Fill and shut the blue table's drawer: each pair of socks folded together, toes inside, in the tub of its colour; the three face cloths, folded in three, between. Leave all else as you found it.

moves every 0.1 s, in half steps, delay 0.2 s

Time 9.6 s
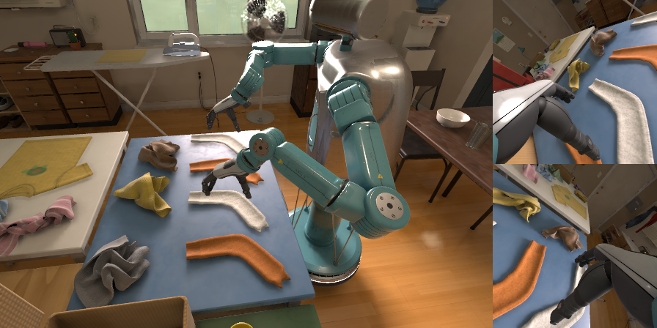C539 R481639474500600500402500518096t515488623i521606624m504606625e521588542 L491639385500600500598500482096t515512623i521394624m504394625e574611343

hold
B497501503
B487505511
B475510521
B463514531
B454518539
B448520544
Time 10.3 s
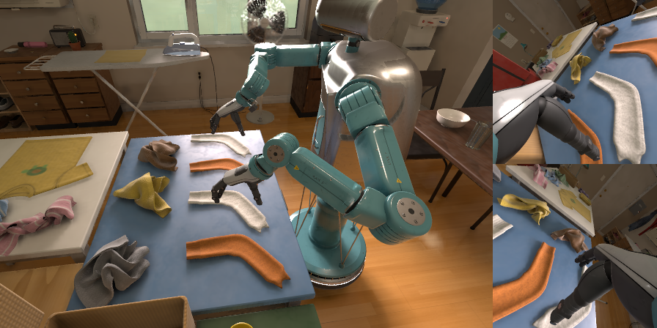C539 R488639465500600500401500514096t515488623i521606624m504606625e523588536 L502639376500600500599500486096t515512623i521394624m504394625e583611338

B444520547
B444520548
B446520546
B451518542
B459515535
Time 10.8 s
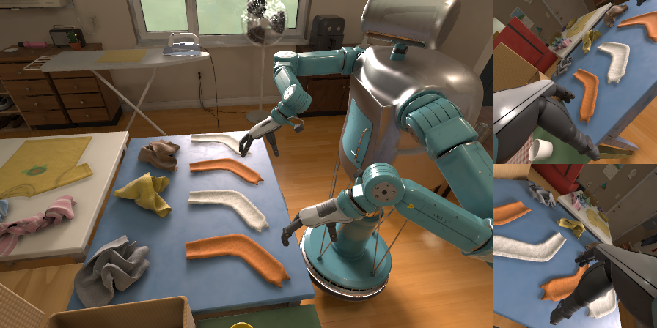C539 R519639429500600500400500496096t515488623i521606624m504606625e540588506 L548639344500600500600500504096t515512623i521394624m504394625e633611322

B470512526
B481508516
B493503507
hold
hold
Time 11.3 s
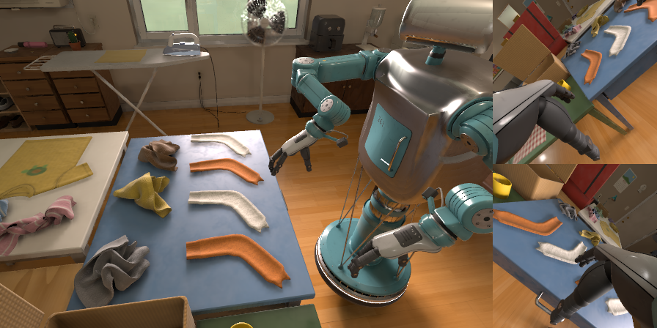C539 R540639410500600500401500486096t515488623i521606624m504606625e555588487 L578639328500600500599500514096t515512623i521394624m504394625e669611316

hold
hold
hold
hold
hold
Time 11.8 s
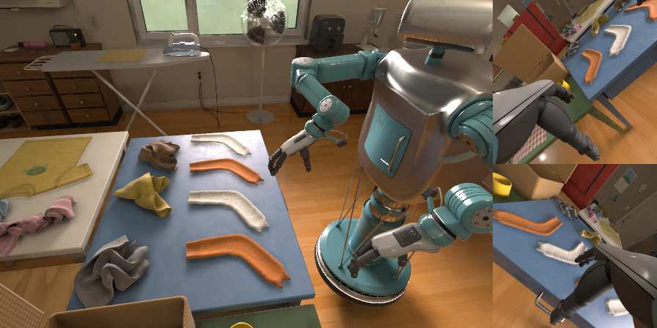C539 R539639410500600500401500486096t515488623i521606624m504606625e555588487 L578639329500600500599500514096t515512623i521394624m504394625e669611316

R503502499497500497500
R508508497492504493500
R515516495485508483500e498510514
R526522493476512473500e497514524
R536526491468518463500e497522533
R544526488460524454500e499532540
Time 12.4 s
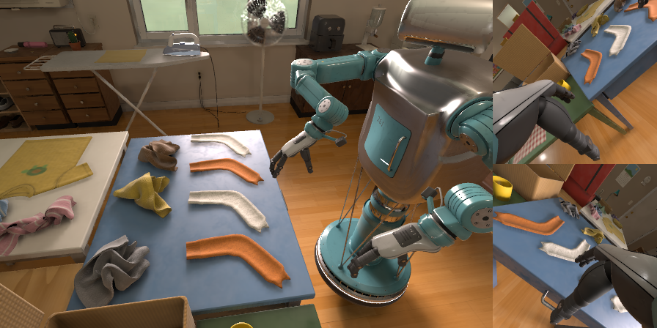C539 R541640410506600494401505488096t515488623i521606624m504606625e555590489 L578639329500600500599500514096t515512623i521394624m504394625e670611316

R551520486453532444500e499536549
R557512487450540432500e503540557
R557498487448548421500e509544564
R554482489447556412500e513548570
R545468497447564401500e519550577
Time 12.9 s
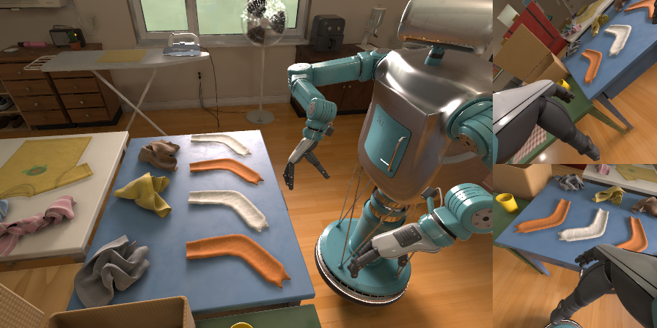C539 R555645405541578453412548503096t515488623i521606624m504606625e555598500 L578639329500600500599500514096t515512623i521394624m504394625e670611316

R528454505449570391500e527548582
R507442516451574381500e534546585
R486438529454576373500e543544586
R462442545457576366500e548538589
R444450564457576362500e555532589
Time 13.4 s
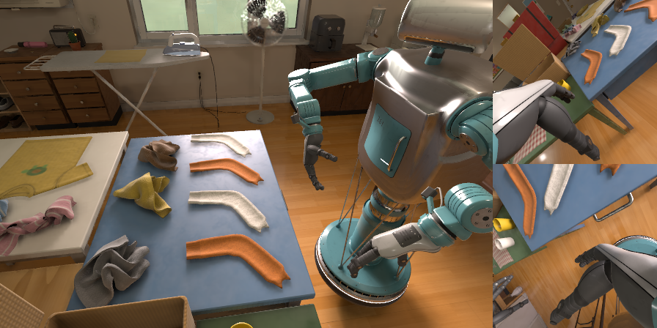C539 R564632403532500405491600497096t515488623i521606624m504606625e561610520 L578639329500600500599500514096t515512623i521394624m504394625e670611316

R430464582456574359500e562526588
R422480598453572360500e566518583
R419498610452570362500
R425518621450568368500e569502574
R435532629446568377500e570494567
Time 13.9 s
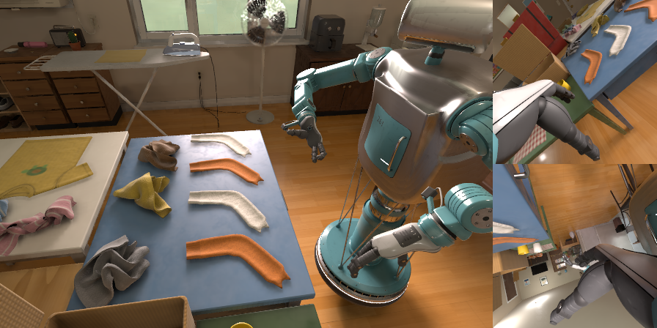C539 R546620422441479422569536437096t515488623i521606624m504606625e576617543 L578639329500600500599500514096t515512623i521394624m504394625e670611316

R448542632446570388500e566486561
R462550631446570398500e560478555
R473556629451568409500e554472548
R488554625454566421500e548468541
R501550615458564433500e542468534
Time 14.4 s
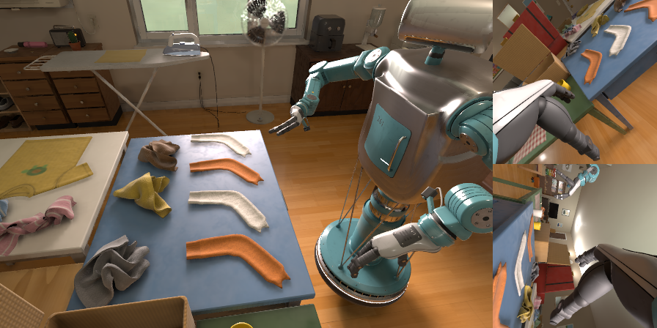C539 R529631458415542469503444417096t515488623i521606624m504606625e593614561 L578639329500600500599500514096t515512623i521394624m504394625e670611316

R509544605463560446500
R514540592471554456500
R515532580478548465500
R515524564483540474500
R515518549488530482500
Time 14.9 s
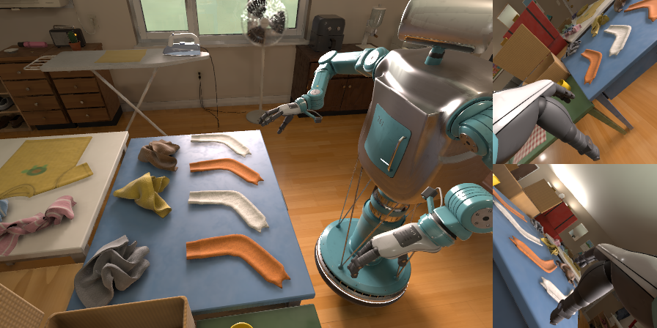C539 R530646488440579488430440461096t515488623i521606624m504606625e604605570 L578639329500600500599500514096t515512623i521394624m504394625e670611316

R513512531492520488500
R506506517496510494500
R502502505499504497500
hold
hold
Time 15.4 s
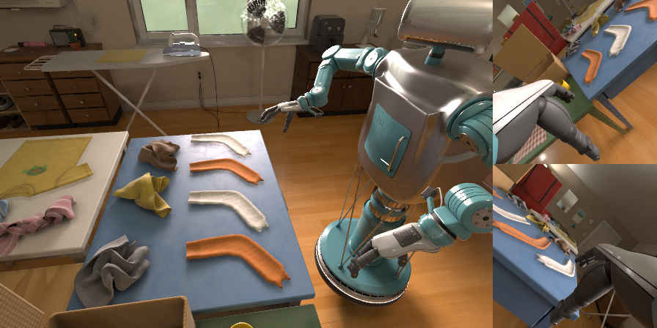C539 R534650500451587492415450486096t515488623i521606624m504606625e608601572 L578639329500600500599500514096t515512623i521394624m504394625e670611316

hold
B500504500
B499513500
B498525501
B497536501
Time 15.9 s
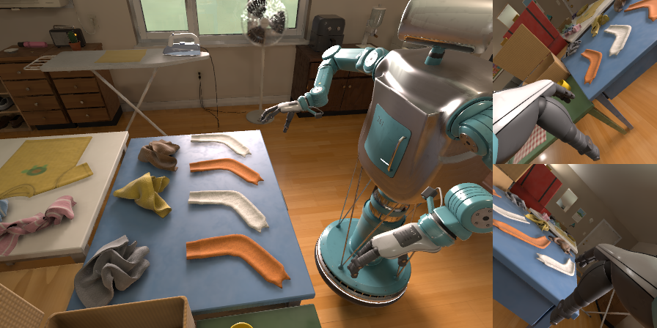C539 R534651500451587492414450487096t515488623i521606624m504606625e608601572 L578639329500600500599500514096t515512623i521394624m504394625e670611315

B496546501
B495553501
B494558502
B494562502
B494563502
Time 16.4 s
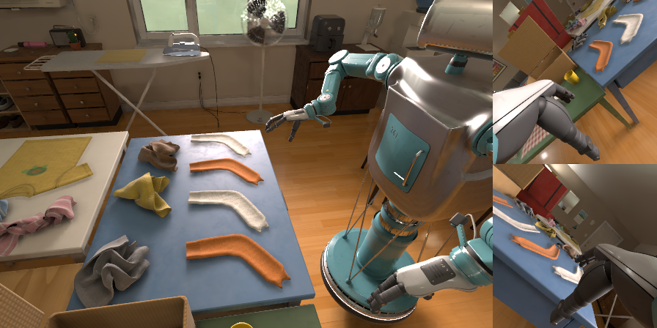C539 R539651479451587492414450486096t515488623i521606624m504606625e612601551 L583639307500600500599500515096t515512623i521394624m504394625e675611294

B495561502
B495557502
B495551501
B496544501
B497535501
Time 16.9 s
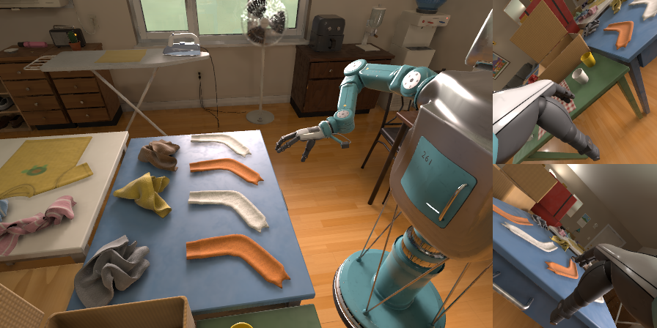C539 R547650444451587492415450486096t515488623i521606624m504606625e619601517 L592639273500600500599500515096t515512623i521394624m504394625e684611261

B498524501
B499512500
hold
hold
hold
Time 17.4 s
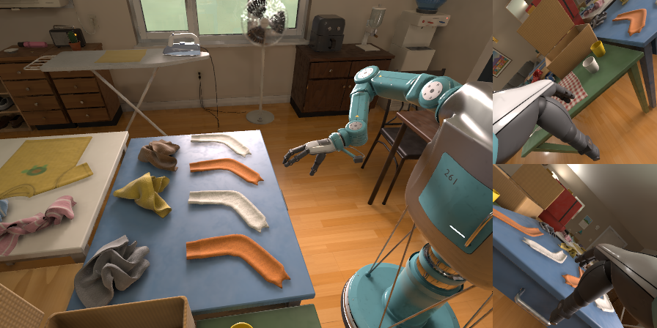C539 R551650427451587492415450485096t515488623i521606624m504606625e623601500 L597639256500600500599500516096t515512623i521394624m504394625e689611244

hold
hold
hold
R500506500499500502500t500502501i500498501m500497500
R500512500498500504500t500508501i500492501m500492500
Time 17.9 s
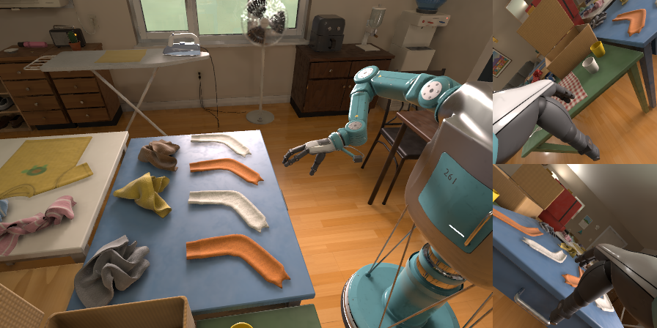C539 R551650427451587491415450485096t515488623i521606624m504606625e623601500 L597639257500600500599500516096t515512623i521394624m504394625e689611245

R500524500499500508500t500511501i500489501m500488500
R497534501499500513500t500512500i500488500m500488500
R497538501499500513500t500512500i500489500m500488500
R497538501497500514500t500512500i500489500m500488500
R500538500497500514500t500514500i500488500m500488500
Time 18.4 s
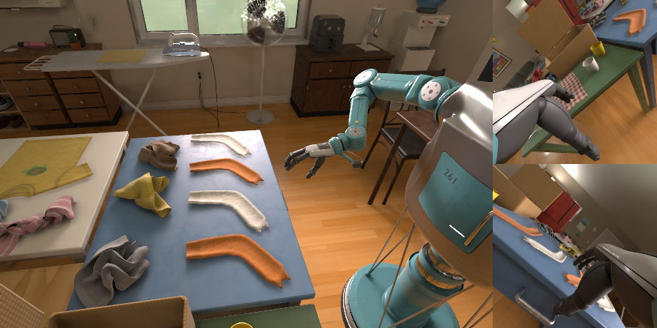C539 R550655427446584491418445486079t515499624i521593626m504594625e624604499 L597639257500600500599500516096t515512623i521394624m504394625e689611245

R500540500497502512500t500513500i500489500m500488500
R497538501499502513500t500511500i500489500m500489500
R497538501498500514500t500502500i500497500m500499500
R500538500498500514500t501515497i500489498m500495499
R500538500497500514500t500502500i500498500m500497500
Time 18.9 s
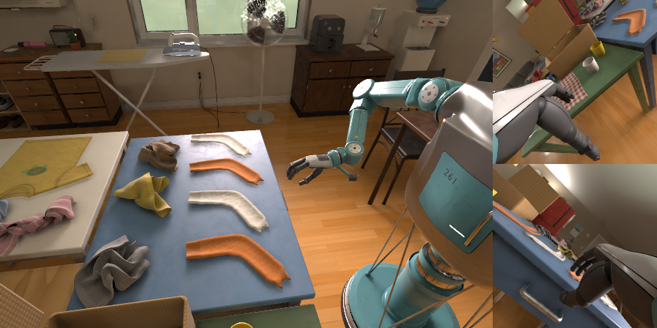C539 R550665428436576490425435488042t515519624i521575626m504575625e625613497 L597639257500600500599500516096t515512623i521394624m504394625e689611245

R497538501497500512500t500506499i500494499m500496499
R497540501499500513500t501516496i500488497m500492498
R497540501498502514500t500497501i500502501m500500501
R498538499497502514500m500502501e498532478
R500538500497500512500t499489502
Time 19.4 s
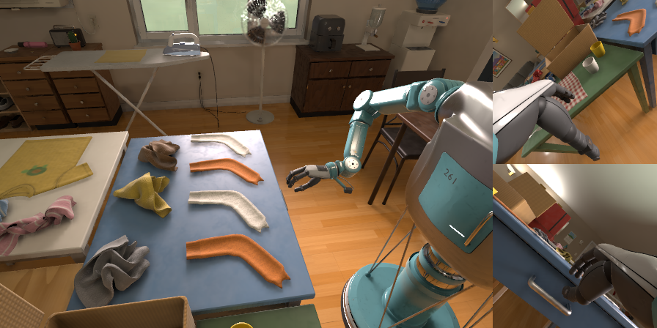C539 R549675428427567488434426489022t516530623i521565624m504569624e627623492 L597639257500600500599500516096t515512623i521394624m504394625e689611245

R497536501499500513500i500503500
R499528502498500510500
R500518500
R500508500499500502500
hold
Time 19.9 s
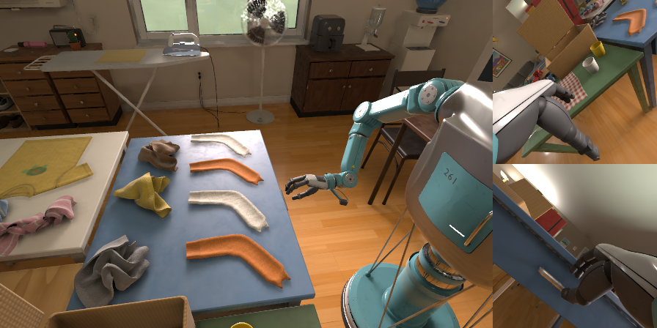C539 R548684428420558487443419491033t515523624i521571626m504571625e627631486 L597639257500600500599500516096t515512623i521394624m504394625e689611245

R500500500
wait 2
R496502498
R490506498
R484512498
R477518497
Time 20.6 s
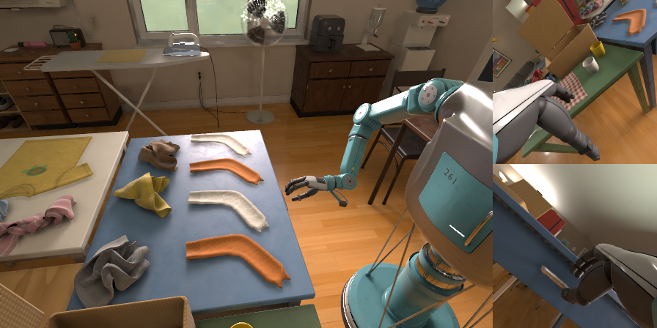C539 R548685428419557487443418491033t515523624i521571625m504571625e627632485 L597639257500600500599500516096t515512623i521394624m504394625e689611245

R474520496
R474520496
R480514496
R488508497
R496504498
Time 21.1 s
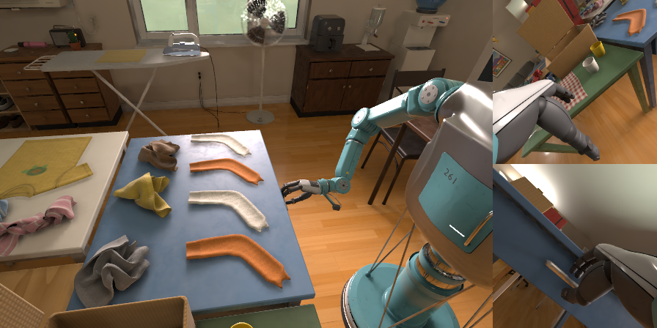C539 R542690427419557487443418491033t515523624i521571625m504571625e625635481 L597639257500600500599500516096t515512623i521394624m504394625e689611245

hold
hold
Rt500503500i500497500m500497500
Rt500505500i500495500m500495500
Ri500495500m500495500
Rt500504500i500495500m500495500
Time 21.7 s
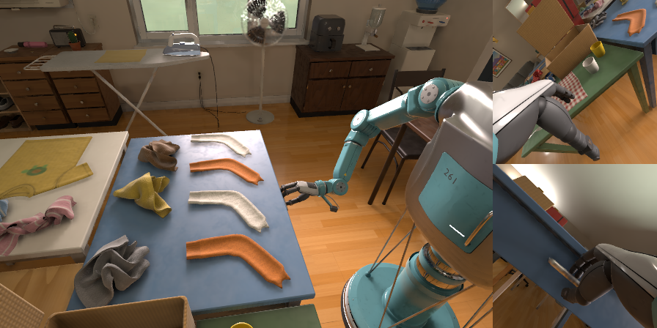C539 R540691426419557487443418491030t515524624i521570625m504570625e624636480 L597639257500600500599500516096t515512623i521394624m504394625e689611245

Rt500503500i500495500m500495500
Rt500503500i500495500m500495500
Rt500503500i500494500m500495500
Rt500504500i500494500m500495500
Rt500504500i500496500m500499500
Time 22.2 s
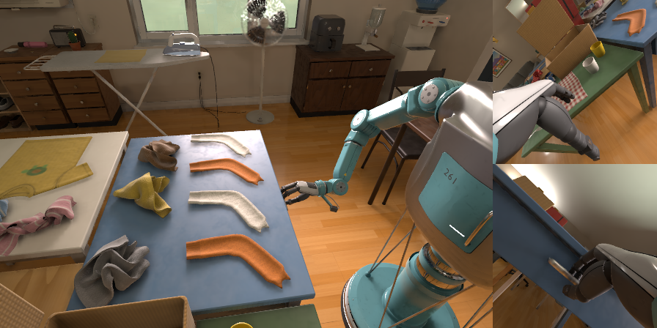C539 R540691426419557487443418491017t515530624i521562626m504562625e624636480 L597639257500600500599500516096t515512623i521394624m504394625e689611245

Rt500504500i500500499
Rt500504500
Rt500504500
Rt499504500
Rt499504500
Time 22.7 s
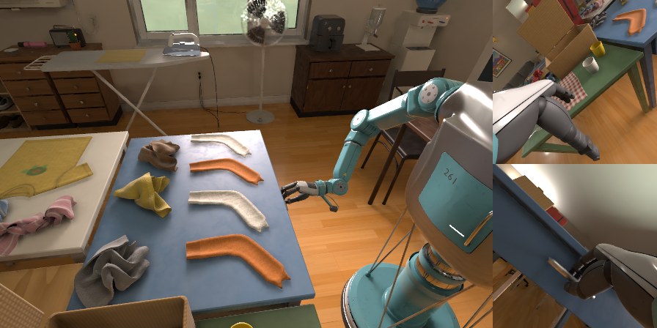C539 R540691426419557487443418491010t516536624i521560625m504561626e624636480 L597639257500600500599500516096t515512623i521394624m504394625e689611245

Rt500504500
Rt501506498i500496499m500497499
Rt502520491i499486495m500492496
Rt504532483i499478490m501487494
Rt505534480i498476488m501486493
hold
R507492499t504531482i493479490m500490495
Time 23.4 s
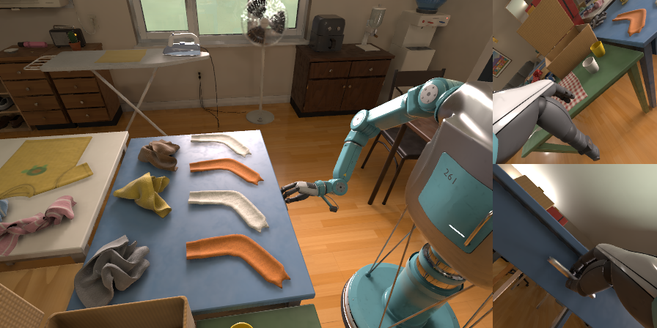C539 R540691426419558487443418491001t516542623i524558625m504559625e624636480 L596639257500600500599500516096t515512623i521394624m504394625e689611245

Rt505529483
Rt505528484
hold
R508488501t506529484i498479490
R512488503
R520488504
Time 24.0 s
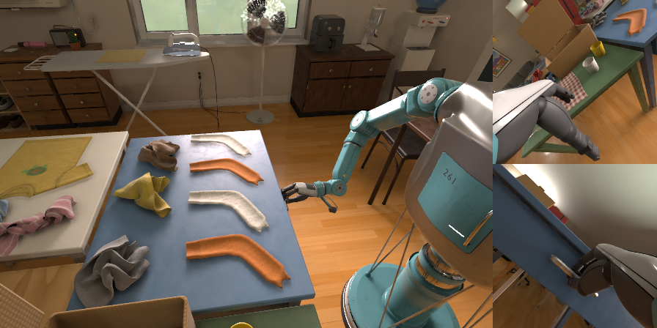C539 R540692426420558487442419491000t515546622i521555624m505554623e624637479 L596639257500600500599500516096t515512623i521394624m504394625e689611245

R526488504
R531488504
R535488505
R538488507
R540488508t505529483i497478489m500492497
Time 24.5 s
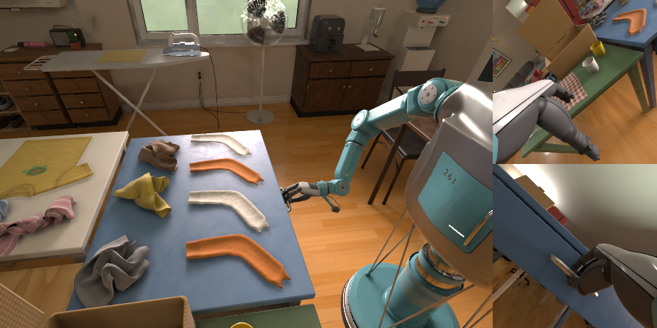C539 R543692427420558487442419491000t515546622i522555624m505554623e625636481 L596639257500600500599500516096t515512623i521394624m504394625e689611245

R545488507
R546488508
R550488510
R554488511
R560488511
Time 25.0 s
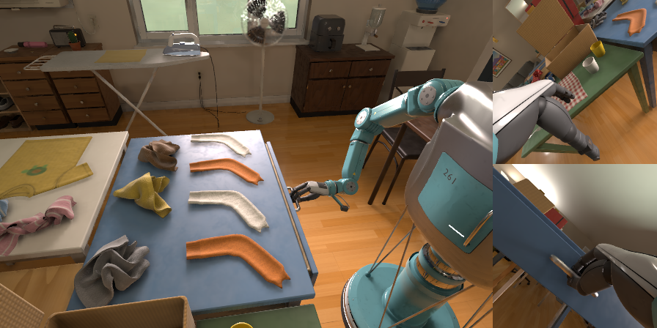C539 R552692428420558487442419491000t515546622i521555624m505553624e629635483 L596639257500600500599500516096t515512623i521394624m504394625e689611245

R564488513
R566488514e518484518
R570488513
R574488515
R576488516t505530482i498479489m500492495
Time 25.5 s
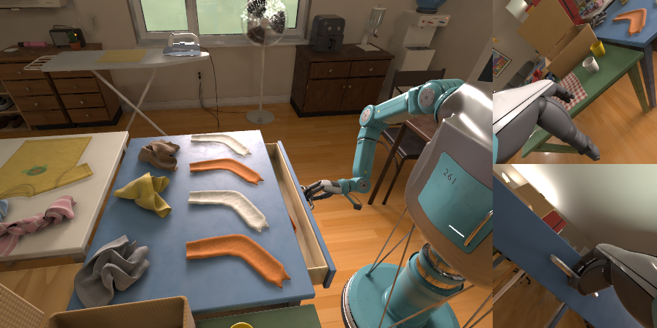C539 R566692430420558487442419491000t515546622i521555624m505553624e635633487 L596639257500600500599500516096t515512623i521394624m504394625e689611245

R579488517
R579488517
R566488514
R544488509
R525488508
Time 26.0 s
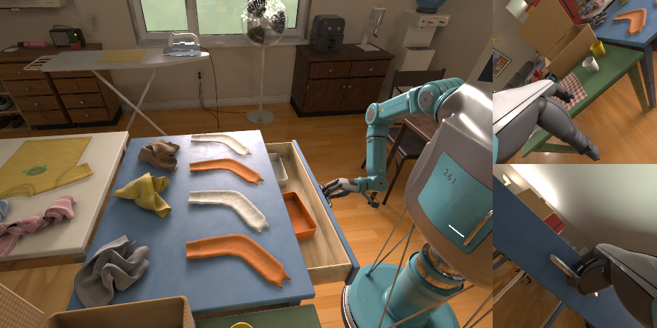C539 R584692433420558487442419491000t516546622i523555624m504552623e641631489 L596639257500600500599500516096t515512623i521394624m504394625e689611245

hold
hold
hold
L497498512500504500500t500495501i500505501m500506500
L489498526500510500500t500489501i500511501m500511500
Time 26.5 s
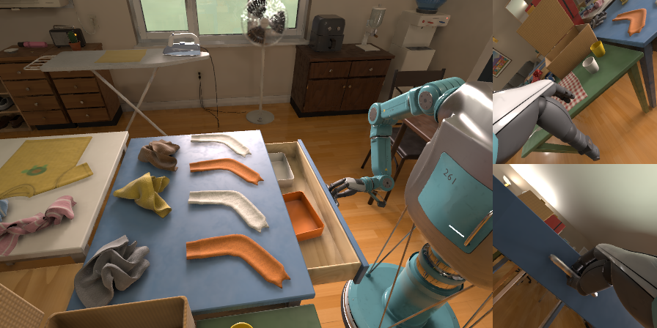C539 R589692434420558487443419491000t516545622i523555624m504552623e643630490 L596639257500600500599500516096t515512623i521394624m504394625e689611245

L477494551500520500500t500489501i500513501m500512500
L469494572500530500500t500488500i500511500m500512500
L464492583500534500500t500489500i500510500m500512500
L464492583501534503500t500490500i500505500m500503500
L464492583501534503500t500498500i500501500m500501500
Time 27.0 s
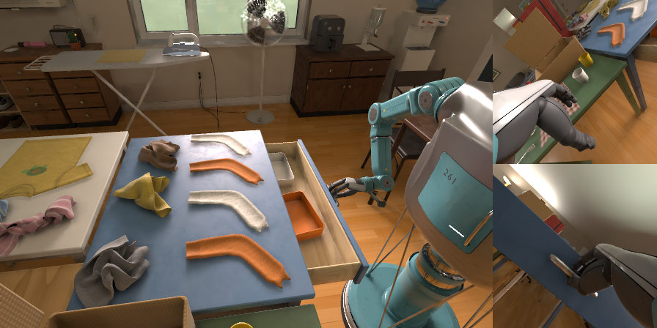C539 R589692434420558487443419491000t516545622i523554624m504552623e643630490 L591638269501600500600499498072t515497624i521410626m504409625e682604240

L464492583502534501500t500496500i500502500m500502500e409354491
L462492582500532500500t501483498i500511499m500508499
L462494584502534501500t500499500i500501500m500502500
L463492586502534501500i500498500m500500501
L463492586502534501500m500498500
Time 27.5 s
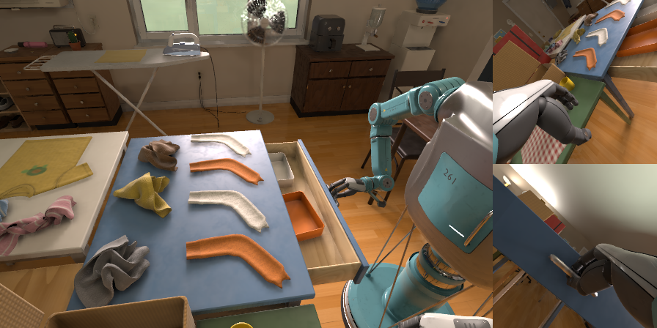C539 R589692434420558487443419491000t516545622i523554624m504552623e643630490 L581636290500600499595499469049t516482624i521420625m504417625e660571237

L463492586502534501500
L464492584502534501500t500502500
L464492583502534501500e421476550
L462492582502534501500e426488550
L462492582501534503500
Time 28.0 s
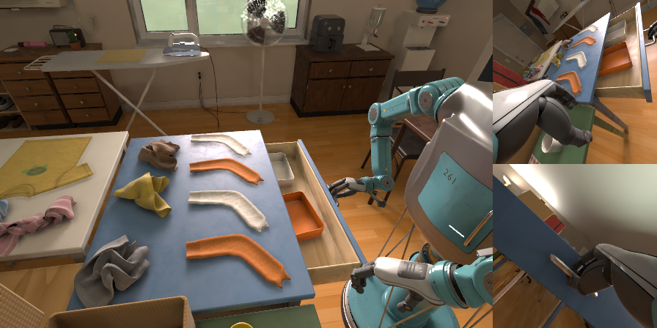C539 R589692434420558487443419491000t516545622i523554624m504552623e643630490 L570634313501600499580499441059t515490624i521416625m504415625e634553249

L466492579501532503500
L476494559502524501500
L485496537502514501500
L493496517502506501500
L500498504
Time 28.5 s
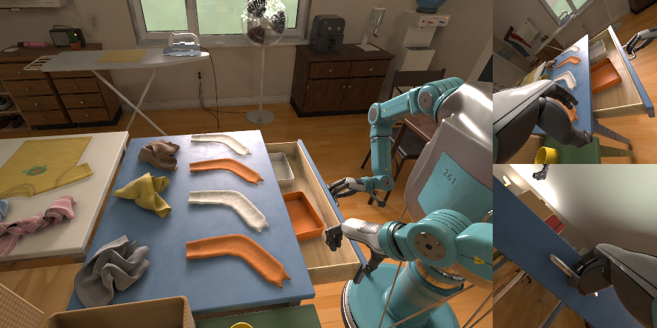C539 R589692434420558487443419491000t516545622i523554624m504552623e643630490 L562633332500600500562500422060t515491624i521416625m504415625e617553261

hold
hold
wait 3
L504498502
hold
hold
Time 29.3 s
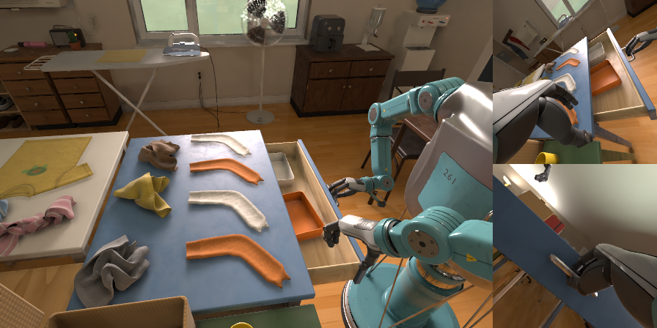C539 R589692434420558487443419491000t516545622i523554624m504552623e643630490 L561633333500600500561500421060t515491624i521416625m504415625e616554262

L503498499
hold
R507488503t502516493i498490496m500496498
R506490502t500501500i500499500m500499500 L502498501
R504492502t500499500i500501500m500501500
Rt500499499i500501499m500502499
Rt500500499i500501499m500502499
Rt500500499i500502500m500502499
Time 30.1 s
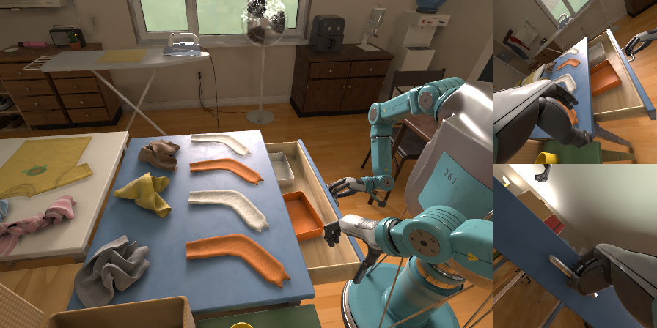C539 R589692434419558487443418491000t516542623i523556625m504554624e643630490 L562633333500600500561500421060t515491624i521416625m504415625e616554262

Rt500490500i500510501m500509500
Rt499481501i501518501m500515501
Rt499480501i499514501m500517501
Rt499489501i498506500m500509501
Rt500497500i498500500m500502500
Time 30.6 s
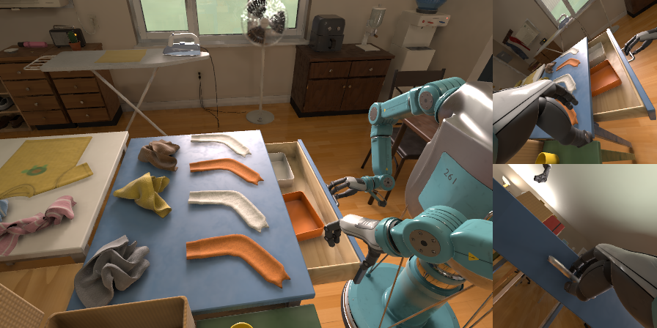C539 R589691434419557487443418491019t516532623i523567625m504564624e643630490 L562633333500600500561500421060t515491624i521416625m504415625e616554262

R504500502m500499500
R510498502t500501500
R520494504
R530486506
R530478506
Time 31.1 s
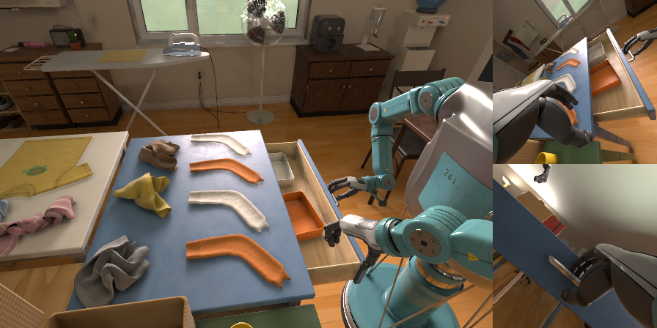C539 R590691434419557487443418491036t515521624i521573625m504573625e644630490 L562633333500600500561500421060t515491624i521416625m504415625e616554262

R520470504
R508456501
R499440497
R490432492
R487432488
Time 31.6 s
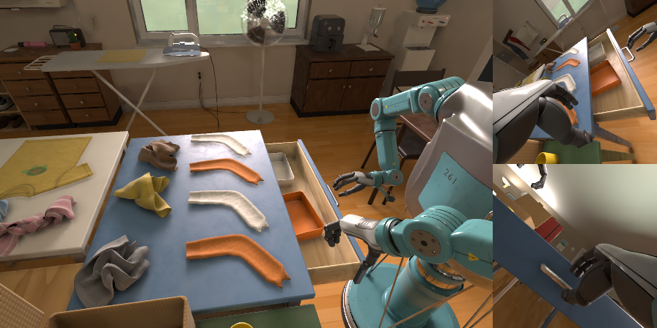C539 R596684435419558487443418491036t515522624i521573625m504573625e645625494 L562633333500600500561500421060t515491624i521416625m504415625e616554262

R483438484502500496500
R473446481501500492500
R461454478503500488500
R452458474503500488500
R441460470501500487500
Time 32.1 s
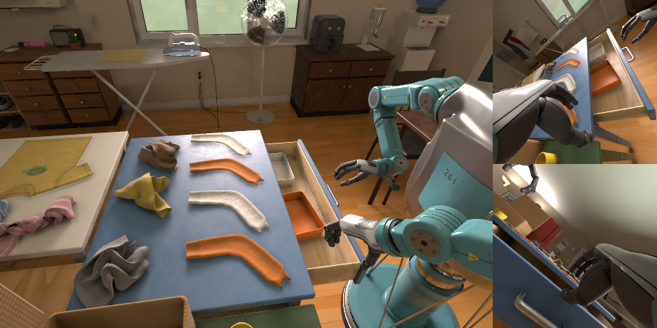C539 R592668432421560487440420491036t515522624i521573625m504573625e641615499 L562633333500600500561500421060t515491624i521416625m504415625e616554262

R433464464501500487500e466496499
R423470460503500488500
R414476456503500486500
R423482460501500487500
R445488471
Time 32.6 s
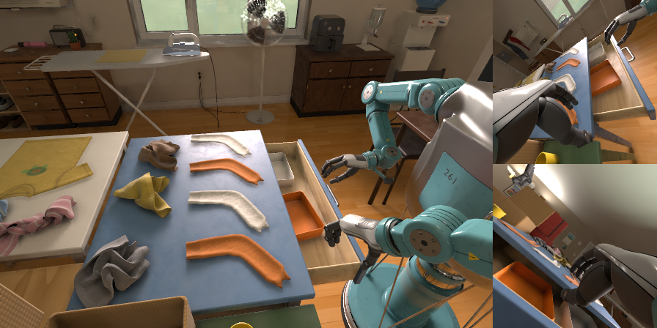C539 R576658423429570489431428489036t515522624i521573625m504573625e634614498 L562633333500600500561500421060t515491624i521416625m504415625e616554262

R469494485500498496500
R487498495
R498500499500500500500
hold
hold
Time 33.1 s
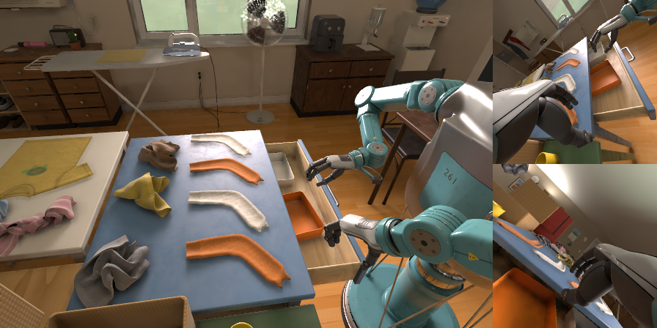C539 R563655417434575489426433488036t515522624i521573625m504573625e628618495 L562633333500600500561500421060t515491624i521416625m504415625e616554262

hold
hold
R499502502
hold
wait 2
B504499500
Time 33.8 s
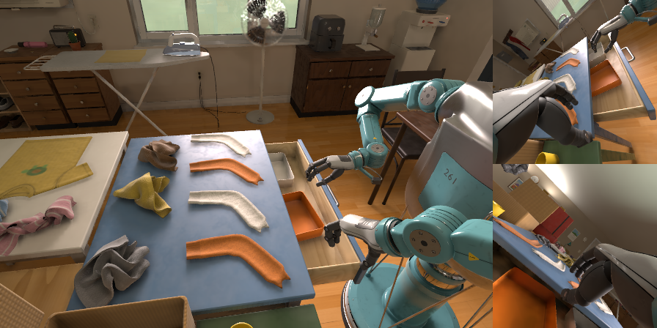C539 R563656417434574489427433488036t515522624i521573625m504573625e628619495 L562633333500600500561500421060t515491624i521416625m504415625e616554262

B515499500
B530500500
B543500500
B551500500
B554500499
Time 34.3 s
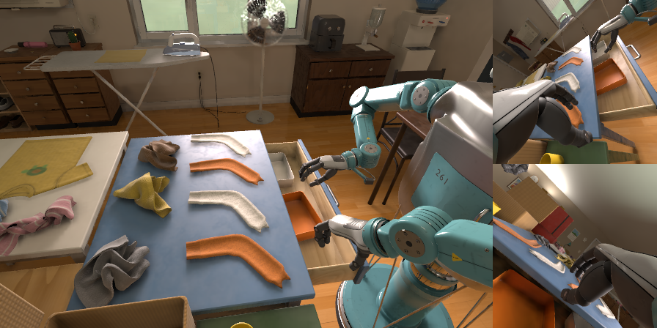C539 R555655416434574489427433488036t515522624i521573625m504573625e622618494 L553632332500600500561500421060t515491624i521416625m504415625e609554261

B552500499
B544500500
B532500500
B517500500
hold
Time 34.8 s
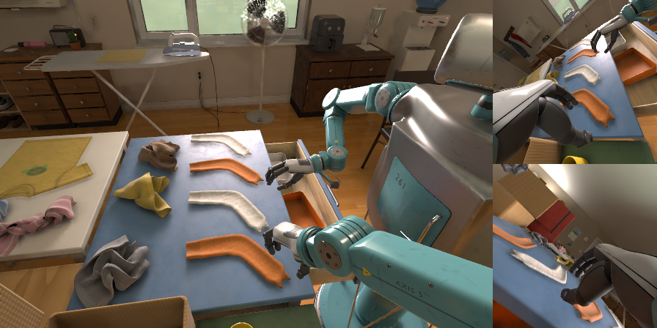C539 R527656412434574489426433489036t515522624i521573625m504573625e594619490 L525633328500600500561500420060t515491624i521416625m504415625e581554257

hold
hold
hold
hold
hold
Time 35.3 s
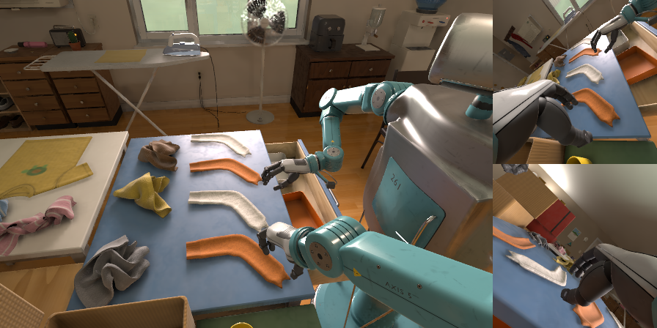C539 R525656411434574489427433489036t515522624i521573625m504573625e590618489 L523633328500600500561500421060t515491624i521416625m504415625e577554256

hold
L499500497
L499498487497498501500
L498496467495494502500
L499494444493490501500
L500492420488486502500
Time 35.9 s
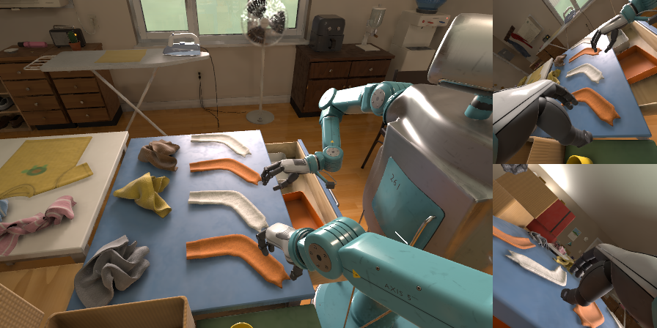C539 R525656411434574489427433489036t515522624i521573625m504573625e590619489 L523632326500600500561500421060t515491624i521416625m504415625e578554256

L505486403486482503500
L514484387484478502500
L520486376484474502500e579506450
L530490372487470501500
L542494375489470500500
